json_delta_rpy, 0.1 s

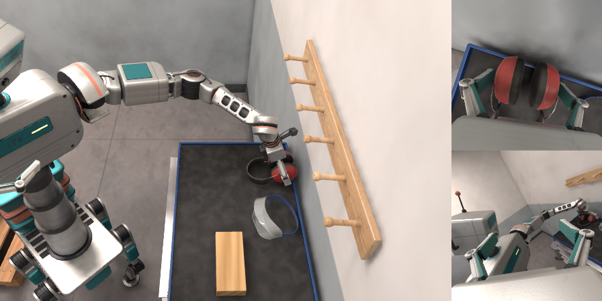R 389 -66 562, -38 92 -8, 89 35 -30, 144. L 632 703 29, 23 30 -92, 79 -62 0, 144. Camera 1057 -144 1133, -44 51 -74, 73 68 4

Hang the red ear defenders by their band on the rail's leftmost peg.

{"left": {"position": {"x": -0.2, "y": 0.5, "z": -0.3}, "grip": 0.72}}
